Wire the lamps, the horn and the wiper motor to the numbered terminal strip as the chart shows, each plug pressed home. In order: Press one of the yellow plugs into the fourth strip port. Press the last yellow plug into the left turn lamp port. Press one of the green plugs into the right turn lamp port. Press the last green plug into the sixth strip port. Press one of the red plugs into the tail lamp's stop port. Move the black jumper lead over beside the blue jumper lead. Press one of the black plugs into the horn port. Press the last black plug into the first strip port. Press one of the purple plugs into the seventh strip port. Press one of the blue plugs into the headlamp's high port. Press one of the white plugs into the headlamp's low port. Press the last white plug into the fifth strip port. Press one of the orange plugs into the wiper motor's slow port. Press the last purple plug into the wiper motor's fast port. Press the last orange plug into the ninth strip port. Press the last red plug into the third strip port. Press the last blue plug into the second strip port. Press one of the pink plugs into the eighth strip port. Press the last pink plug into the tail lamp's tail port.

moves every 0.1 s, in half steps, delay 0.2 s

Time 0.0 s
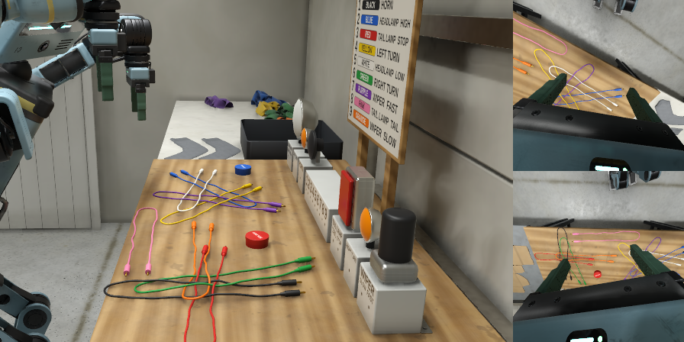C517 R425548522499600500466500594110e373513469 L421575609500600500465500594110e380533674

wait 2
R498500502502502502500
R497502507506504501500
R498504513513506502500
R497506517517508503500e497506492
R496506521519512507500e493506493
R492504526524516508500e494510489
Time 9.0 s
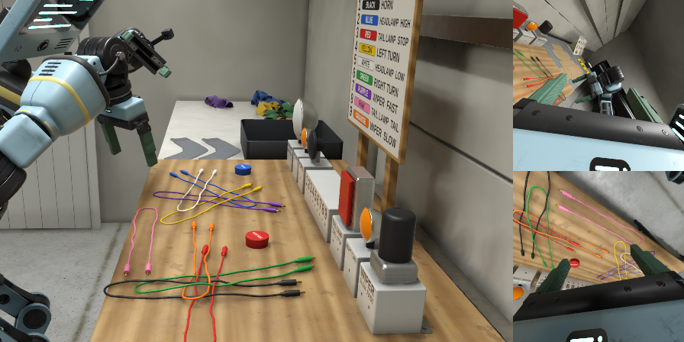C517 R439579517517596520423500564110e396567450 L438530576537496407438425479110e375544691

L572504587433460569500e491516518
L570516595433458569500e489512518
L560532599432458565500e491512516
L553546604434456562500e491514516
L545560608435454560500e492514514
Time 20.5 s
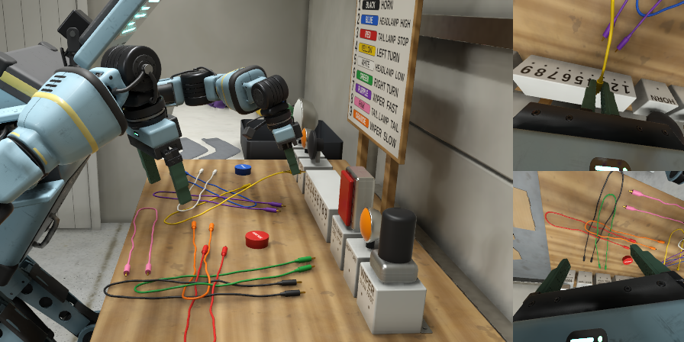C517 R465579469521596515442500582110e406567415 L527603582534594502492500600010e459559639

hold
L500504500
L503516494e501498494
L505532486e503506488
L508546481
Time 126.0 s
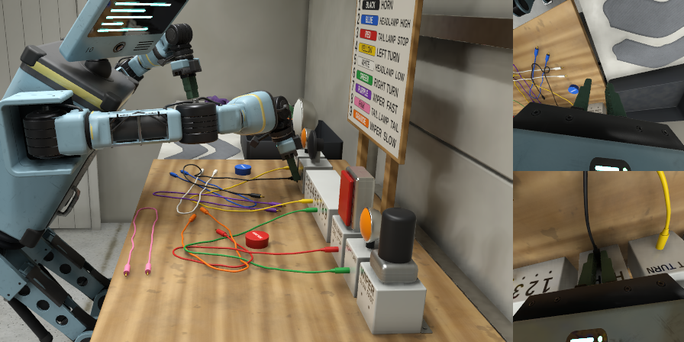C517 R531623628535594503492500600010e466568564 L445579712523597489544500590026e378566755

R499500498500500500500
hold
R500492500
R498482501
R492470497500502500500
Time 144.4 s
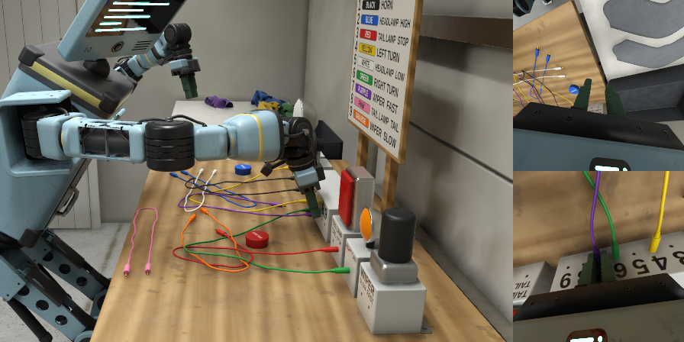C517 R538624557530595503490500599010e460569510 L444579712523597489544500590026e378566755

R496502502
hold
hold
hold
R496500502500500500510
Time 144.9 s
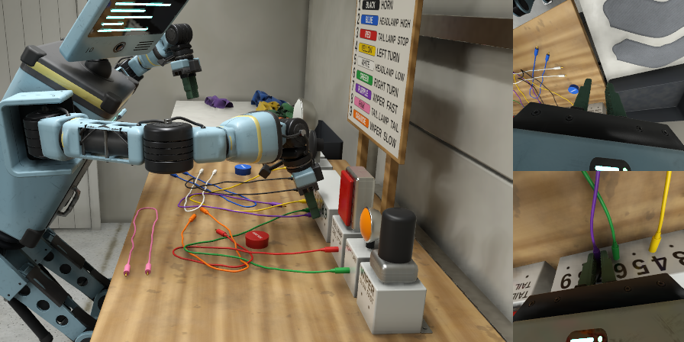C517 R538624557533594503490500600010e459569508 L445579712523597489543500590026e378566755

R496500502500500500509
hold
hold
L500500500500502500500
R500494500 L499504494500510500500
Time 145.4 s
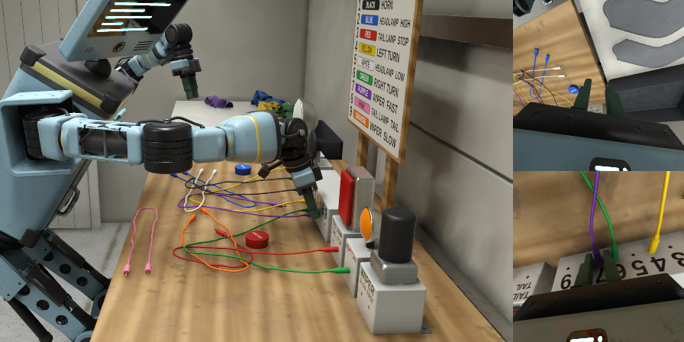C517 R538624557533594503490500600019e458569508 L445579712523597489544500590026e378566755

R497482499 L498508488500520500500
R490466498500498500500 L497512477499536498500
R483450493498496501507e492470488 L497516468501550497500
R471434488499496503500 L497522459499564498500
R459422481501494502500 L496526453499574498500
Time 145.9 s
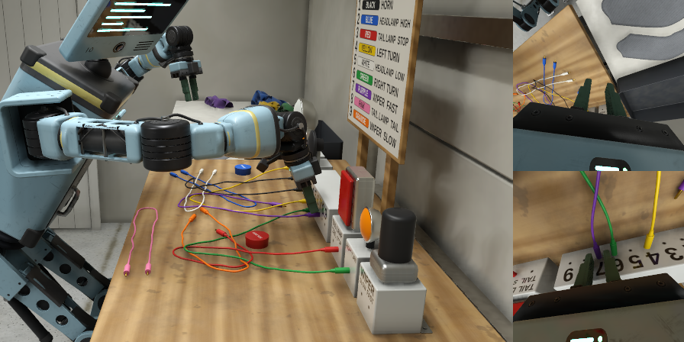C517 R536619557533594504489500599019e458567507 L445581709520597484561500579026e378567755

R445416472501490502500 L495526451499576498500
R435412466499488503500 L492526450499578498500
R428414465499486503500e454468450 L492526450497578499500
R423418464499484503500e449468450 L493528452497578499500
R418430459499484503500e446480449 L496528453497578499500
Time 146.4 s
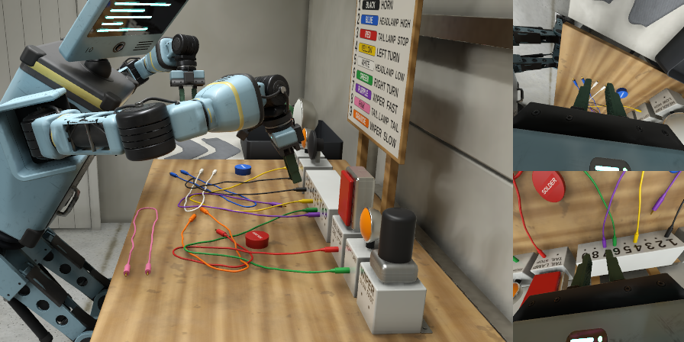C517 R523596550532595506481500598026e450558497 L443588696506596474598500521026e383566755

R412440456500484504500e444492448 L495526451497578499500
R408458453500482504500e439498448 L493522452498578501500
R402472450497480504500e431506446 L493520452498578501500
R396486448497480504500e424516445 L494514454498576501500
R392496448498480505500 L494510454498578501500e572488469
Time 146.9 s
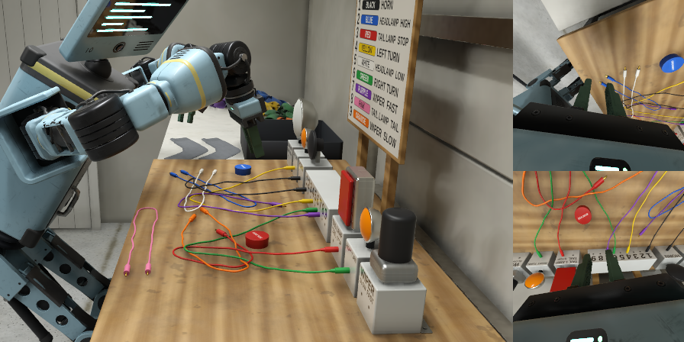C517 R500580538528595510466500594026e435554482 L441595683485596475587500450026e397564752

R394502447498480505500 L494504454498578501500e574488464
R394502447500480504500 L495502451498578501500e575488459
R405500452500482504500 L495500451500578500500e578490451
R418502459497484504500 L494500454500578500500e575492445
R441502470497488504500 L495504455499578503500e570494443
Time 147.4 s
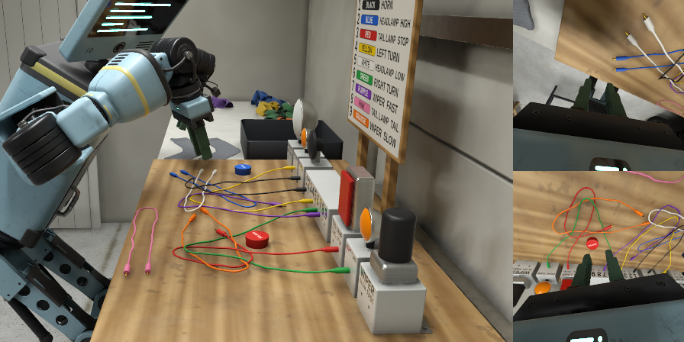C517 R472579524524596514449500586026e412561469 L440597670470595490531500405026e417562743

R463502481499492503500 L497512454499578503500e563480438
R482500491 L496530453500578500500e557478437
L496546453500576500500e552480435
L497558459501568502500e548502441
L498562465501558502500e545522443
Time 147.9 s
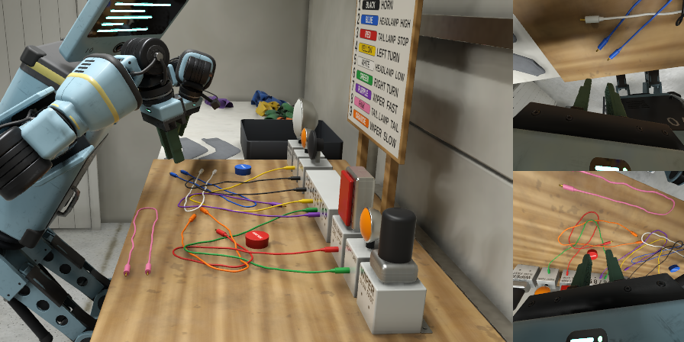C517 R460579518521597515443500582026e401566465 L439601657470594514458500409026e436558726

L498552474500540500500
L499536485499526498500
L499518494
L499506498500504500500
hold
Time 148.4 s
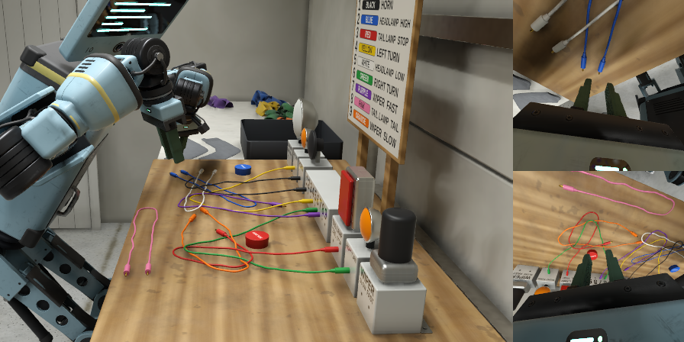C517 R460579518521597514443500582026e401566465 L438614650477594526425500434026e446561713

hold
L498512501
L498526501
L496542502501500502500
L496550502
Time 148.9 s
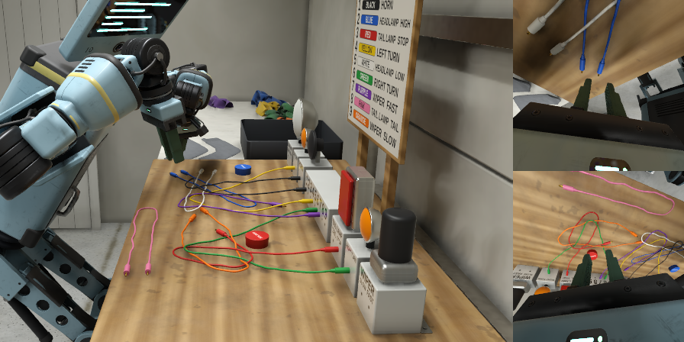C517 R460579518521597515443500582026e401566465 L438617650477594526425500434026e446564713

L496550502
L498540501e501518502
L500530500e501510502
L500520500
L499510498
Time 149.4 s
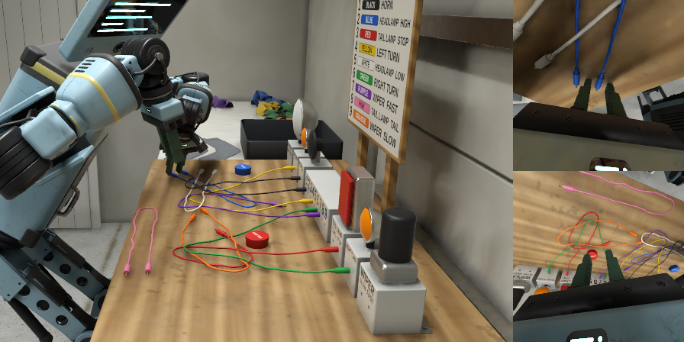C517 R460579518521597515443500582026e401566465 L437629650477594526425500434026e447570713

hold
L500506500499500503473
hold
L499506498498500501500
hold
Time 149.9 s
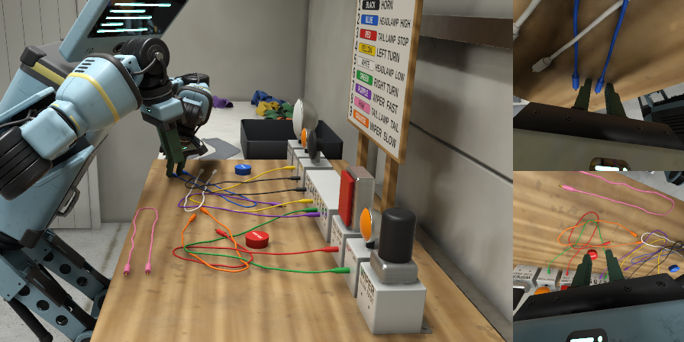C517 R460579518521597515443500582026e401566465 L438629650477593527425500434018e447571713

hold
hold
hold
hold
L497498499
L497486499
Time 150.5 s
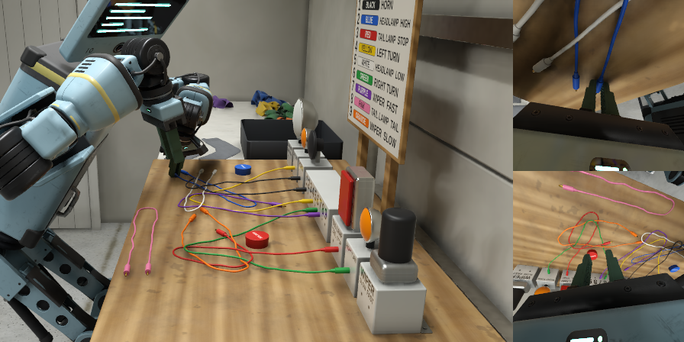C517 R460579518521597515443500582026e401566465 L437629650477594527425500434010e447571713

L505462502498492501500
L513440504500480500500
Re500498500 L524420508501466502500e484454517
Re498498501 L532408510501452502500e478448523
L542412512500440500500e474452527
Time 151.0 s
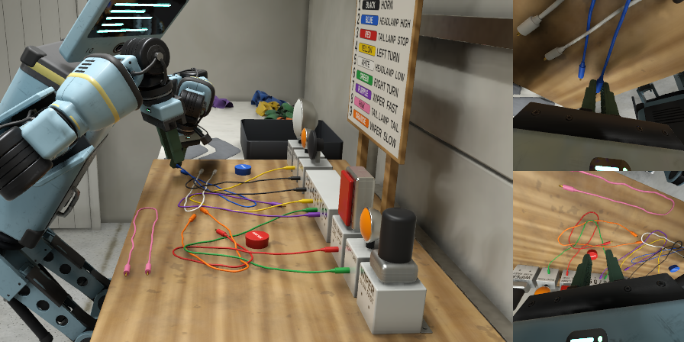C517 R460579518521597515443500582026e401566465 L439620651474594523432499427010e446567715

L549424515501430502500e473466530
L551446516501424502500e474474527
L551468516500424500500
L553486515502424499500
L554496517503422501500
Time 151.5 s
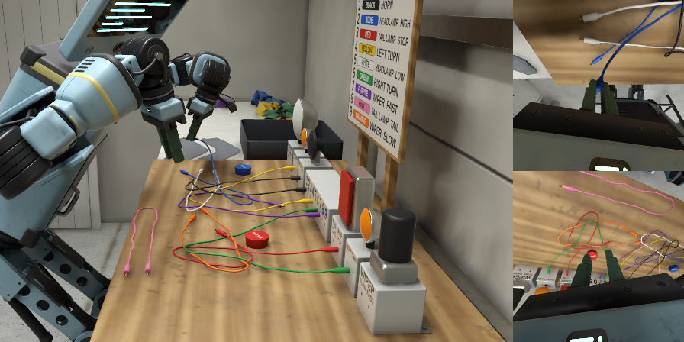C517 R460579518521597515443500582026e401566465 L451600654464593504487499401010e439556722

L554500517501422502500e479502524
L554500517500420500500e474496527
L553500515502422499500e476496524
L553502515502422499500e479498520
L556500516500422500500e479500520
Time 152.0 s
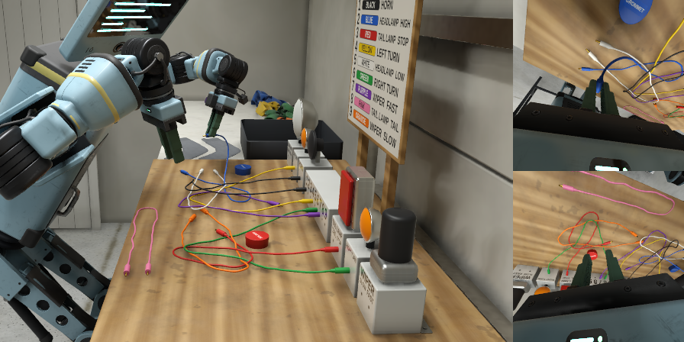C517 R460579518521597515443500582026e401566465 L466599659470593479558500419010e433556729

L557500518500422500500e481498516
L557500518500422500500e484494513
L554500517500420500500e487490509
L554500517502420499500
L554500517503422501500
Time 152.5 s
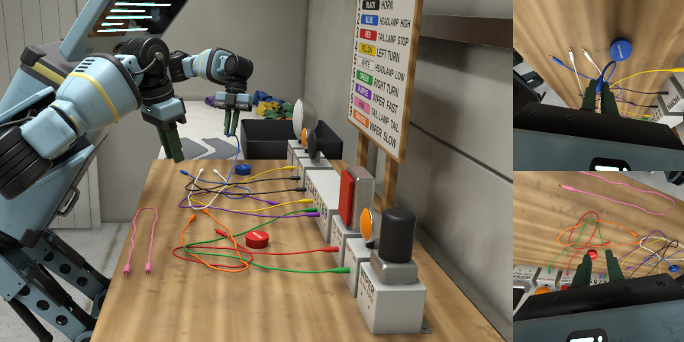C517 R460579518521597515443500582026e401566465 L481599663492593465598501479010e428555733

L555502519501422502500
L555500519500422500500e498484496
L557500518500420500500e502476490
L554500517501420502500e510478484
L554502517501420502500e514480479
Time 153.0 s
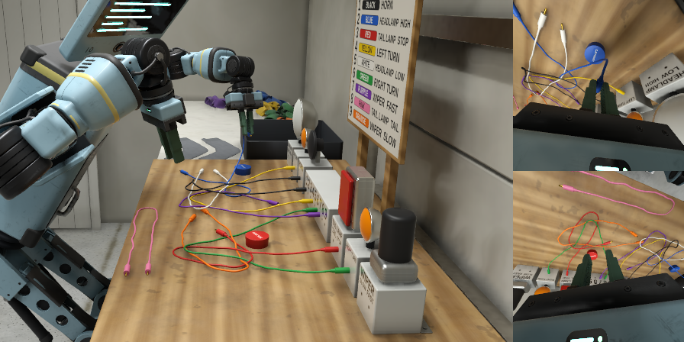C517 R460579518521597514443500582026e401566465 L496599668517594470586501550010e426553734

L555504519500420500500e518480475
L553516520501422502500e525484469
L552528518501424502500e531490464
L546546515502434499500e532502466
L539560514502446499500e531510468
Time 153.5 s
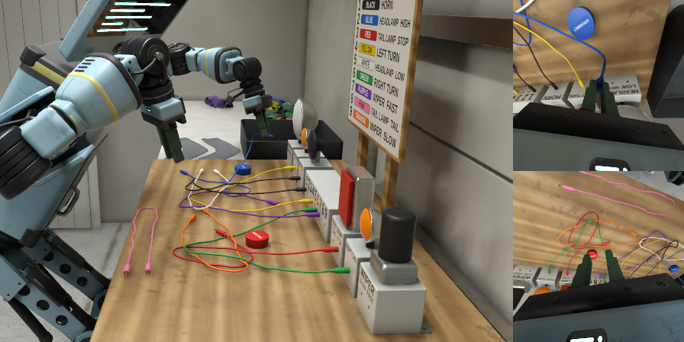C517 R460579518521597514443500582026e401566465 L510602673531594489529501596010e431547727

L530566509500462500500
L522564507500478500500
L513554502500490500500
L507538501
L503524501
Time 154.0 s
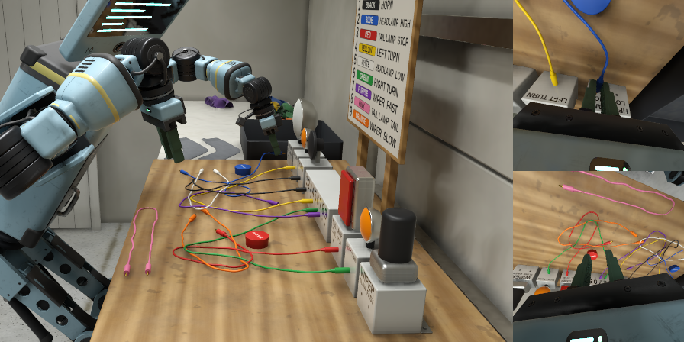C517 R460579518521597514443500582026e401566465 L519618676533594503492500600010e439551720

L503514501
L502506499
hold
hold
hold
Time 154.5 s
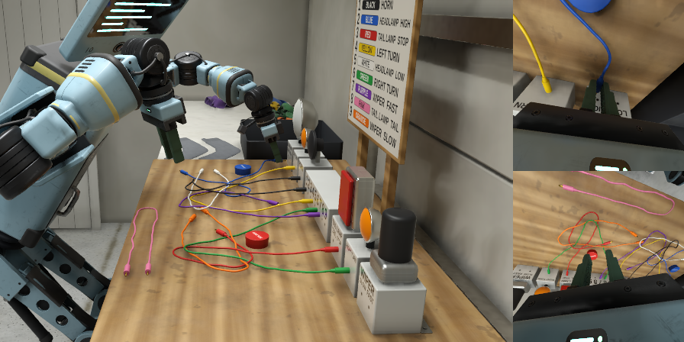C517 R460579518521597515443500582026e401566465 L520623676533594503491500600010e441554719

L508494507
L516490514
L515496512
L512502505
L512504501
L512504501
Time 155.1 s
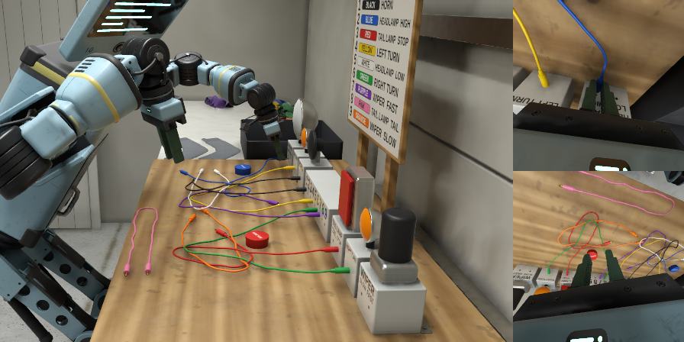C517 R460579518521597515443500582026e401566465 L522622678533594502491500600010e441555719

L512502501e504496491
L516502501
L522500502
L524500503
L531500504
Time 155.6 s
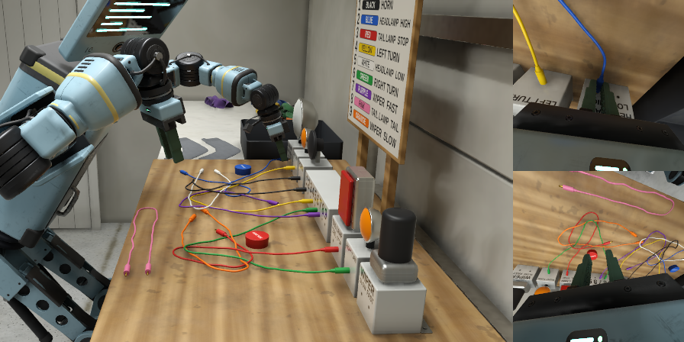C517 R460579518521597515443500582026e401566465 L525622678533595502492500600010e442555716

L533500503
L526500502
hold
hold
hold
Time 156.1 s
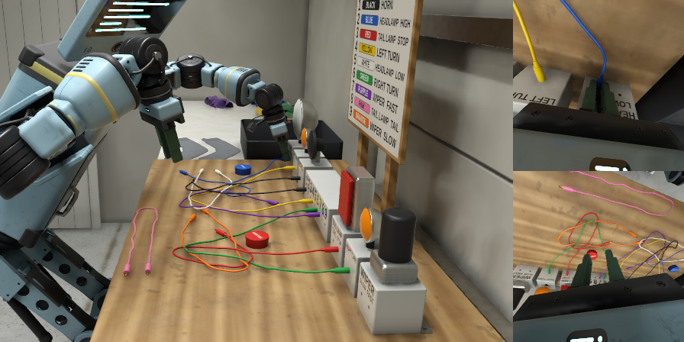C517 R459579518521597515443500582026e401566465 L527622678530595502491500600010e444556714

L510500502
L498500501
L496500500
hold
L496500497
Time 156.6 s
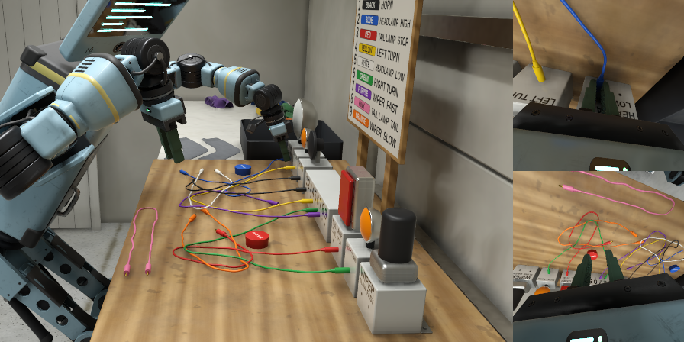C517 R460579518521597515443500582026e401566465 L527622678533594503491500600010e443556716

hold
L496500497500500500510
L496500500500500500509
hold
hold
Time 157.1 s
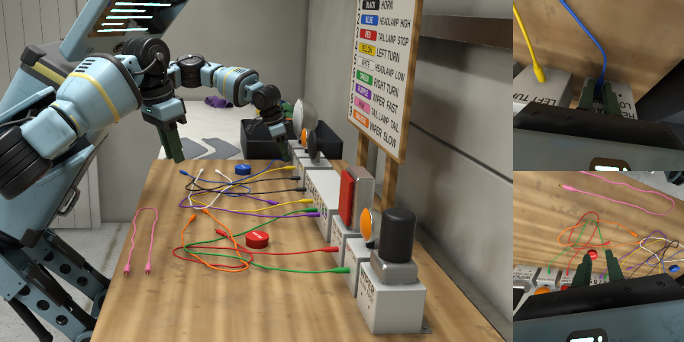C517 R460579518521597515443500582026e401566465 L526622678534594502491500600020e443556716

L500498500
L499492498
L497482499501502502500
L493464499501506502500
L487446498500514500507e485472510
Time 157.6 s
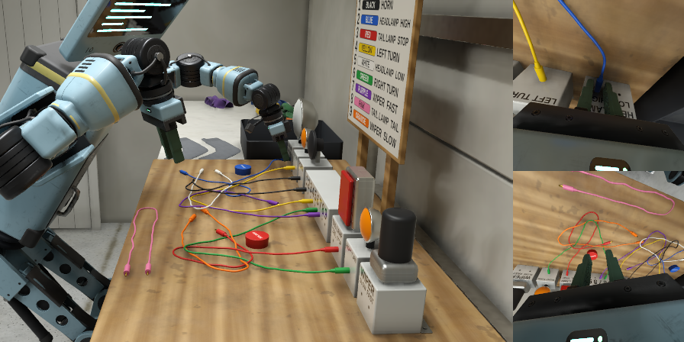C517 R460579518521597515443500582026e401566465 L526621678533594503491500600019e443555716

L478428493500528500500e474468520
L470418491500544500500e471472526
L462426488500558500500e470478529
L459440485500570500500
L453462484500576500500
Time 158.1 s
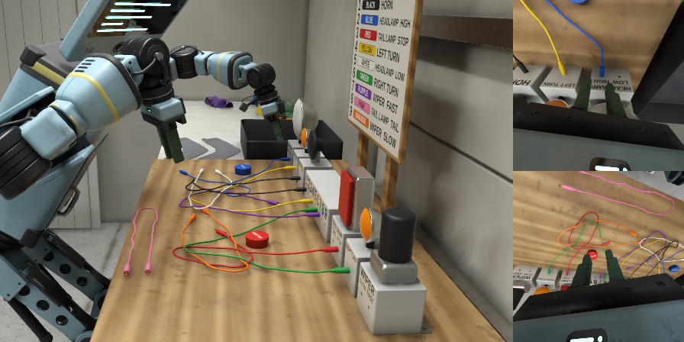C517 R460579518521597515443500582026e401566465 L520604676533594494518500598026e438549720

L453480484500576500500
L453494484500578500500e484514522
L453500484500578500500
L451500485500578500500
L451500485500578500500
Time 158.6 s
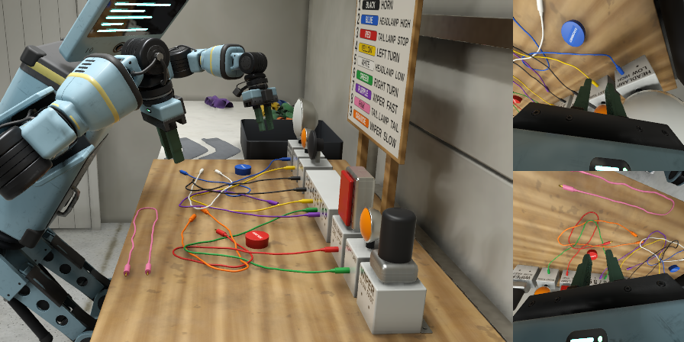C517 R460579518521597515443500582026e401566465 L508597672521594474578500563026e432550728

L452500486500578500500e501508502
L451500485500578500500
L451500485500578500500
L451502485500578500500
L452500486500578500500e512506489
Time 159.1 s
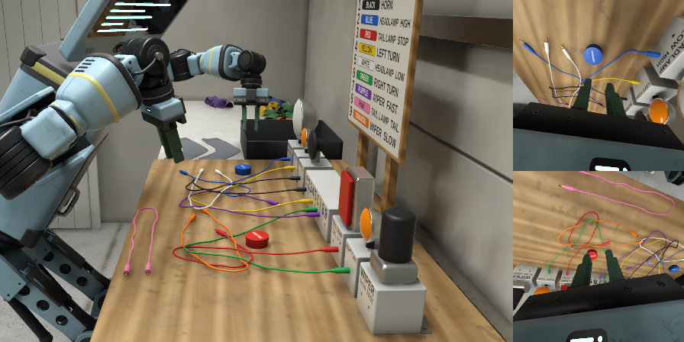C517 R460579518521597515443500582026e401566465 L494596668498594467600500494026e431554730

L452502486500578500500e511500487
L451500485500578500500e514498484
L451500485500578500500e516502483
L452498486500578500500e514500484
L453500488500576500500e514500484
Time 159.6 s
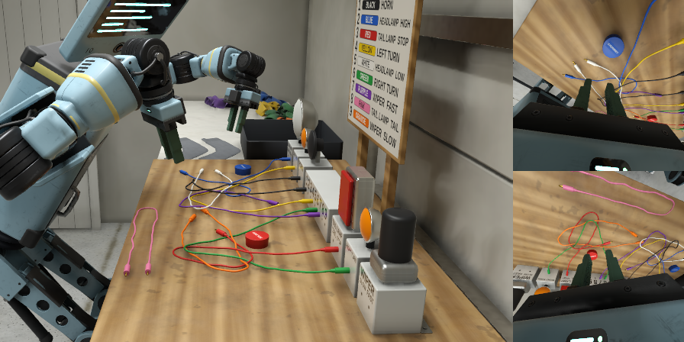C517 R460579518521597515443500582026e401566465 L481597664476594477570500429026e435555727

L458500488500568500500e512498485
L465502489500558500500
L476502492500542500500
L484500495500526500500
L492498497500512500500
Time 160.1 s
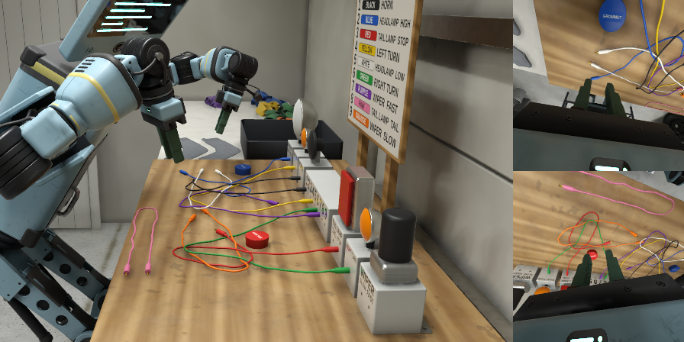C517 R460579518521597515443500582026e401566465 L470597661467594495515500401026e438555722

hold
hold
B501500500
B510500501
B524500501
L507504501 B535501502
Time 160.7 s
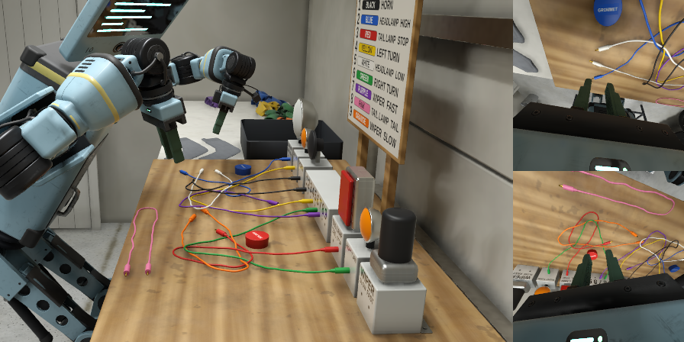C517 R460579518521597515443500582026e401566465 L469596661466594498507500400026e439556722

B535501502
B524501501
L491496500500502500500
hold
hold
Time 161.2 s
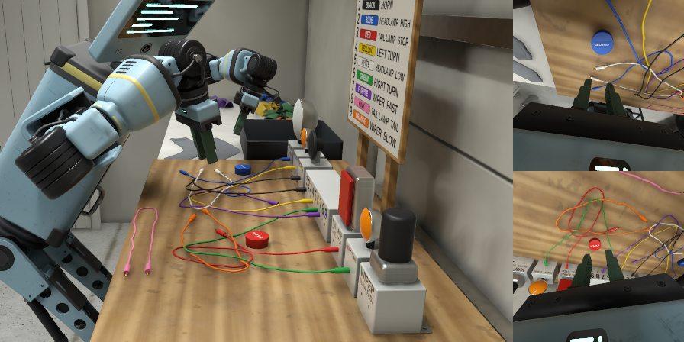C517 R477579521520597515442500582026e416566466 L485597663466594498507500400026e453556724

hold
hold
hold
hold
L500500500
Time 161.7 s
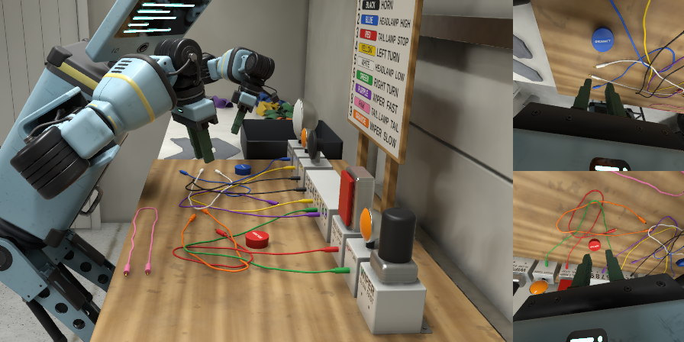C517 R475579520521597515442500582026e416566466 L483597663466594498506500400026e453556724

hold
hold
L497500499500508500500e497488499
L492500497500518500500e499480494
L486500494500534500500e501474488
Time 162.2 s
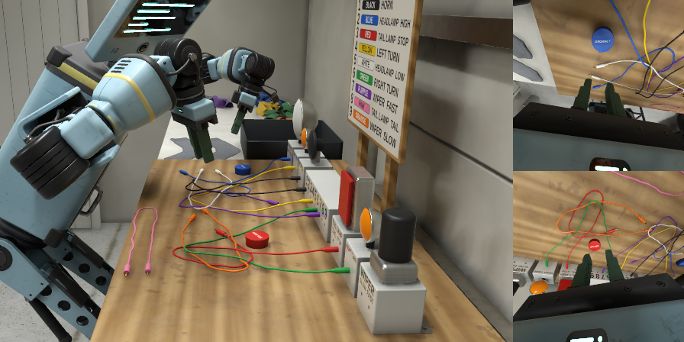C517 R475579520521597515442500582026e416566466 L483597663466594498506500400026e453556724

L482502491500546500500e503476485
L479506490500558500500e507484483
L475514490500568500500e511498483
L475532490500570500500e514510484
L477548489500568500500e515516486
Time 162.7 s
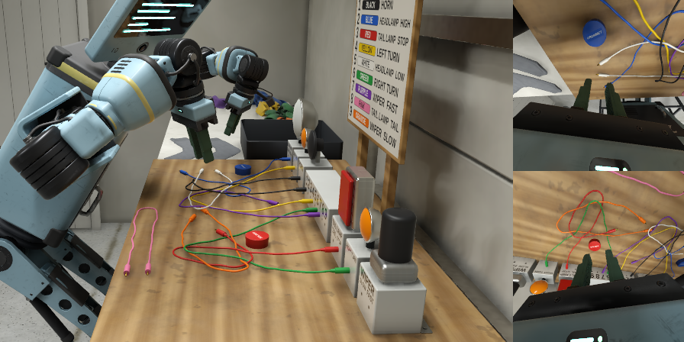C517 R475579520521597515442500582026e416566466 L479598661468594512465500406026e454550720

L478560491500560500500
L480562492499550498500
L486550494500536500500
L493534495500522500500
L496518497500510500500
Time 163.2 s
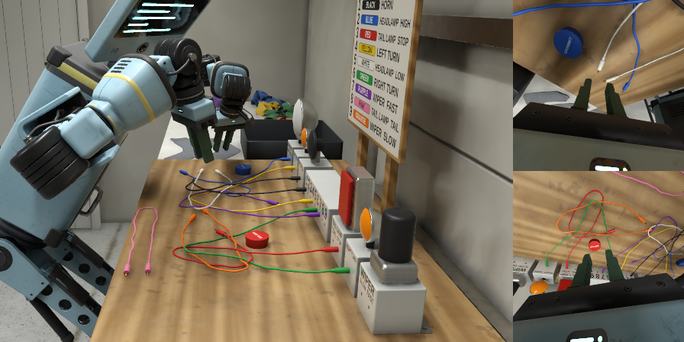C517 R475579520521597515442500582026e416566466 L472611659479594527421500439026e458555717

hold
hold
hold
L501512502
L500526504
L497540508500498500500
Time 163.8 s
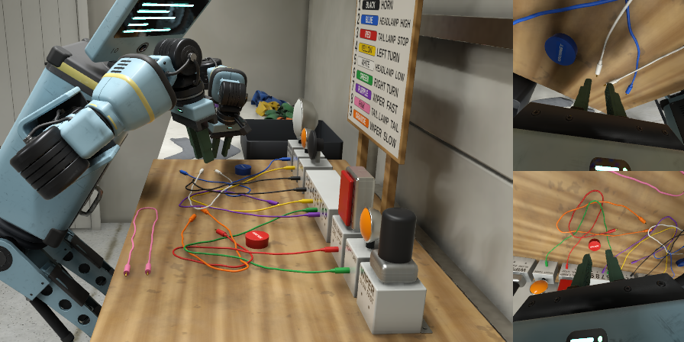C517 R475579520521597515442500582026e416566466 L472615658481594529417500445026e459558716

L497548508e496518506
L498546505500498500500
L499540503
L499530503
L500520500
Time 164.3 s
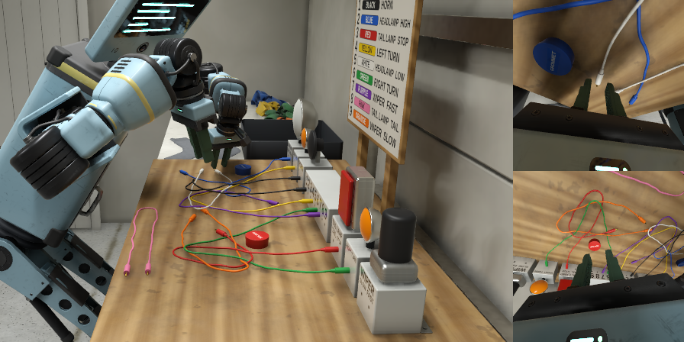C517 R475579520521597515442500582026e416566466 L471625660480594529417500444026e459563717

L500510500
hold
hold
L500502500500500500474
hold
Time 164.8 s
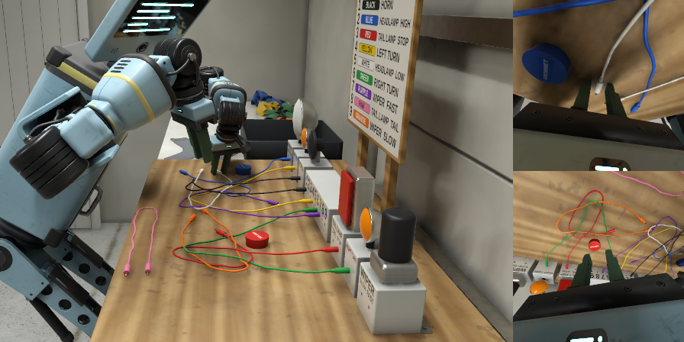C517 R475579520521597515442500582026e416566466 L471629660481594529418500443026e459565717

hold
L497502499498500501500
hold
hold
L500494500
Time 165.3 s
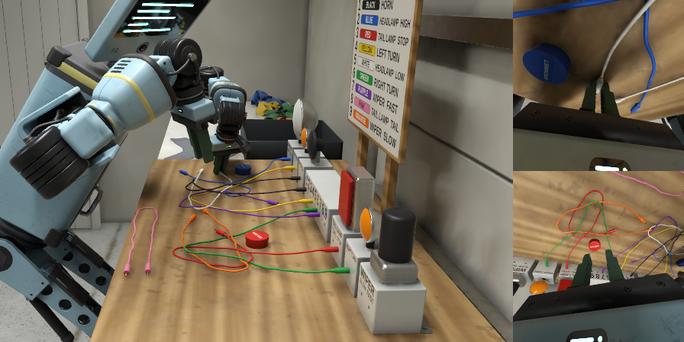C517 R475579520521597515442500582026e416566466 L471629660481594529418500443010e459565717

L500484500
L503466501500492500500
L506448504500484500500
Re500500500 L510430506500470500500e487462509
L516420510499458503500e484460513
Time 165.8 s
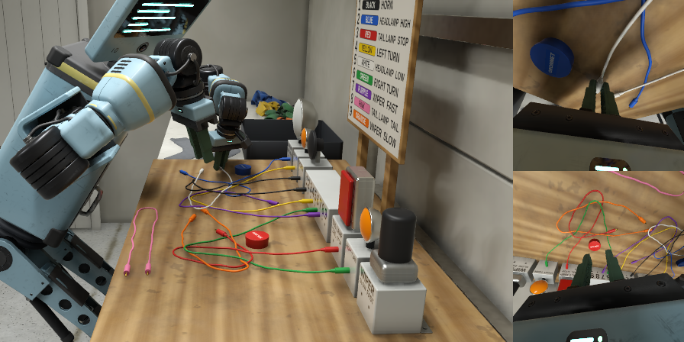C517 R475579520521597515442500582026e416566466 L472624660480594528420500440010e459564718

L520424512499444503500e481466516
L523434515501434502500e481472516
L525454514503430501500e483478515
L525474514500428500500e481490521
L525488514500430500500e482500523
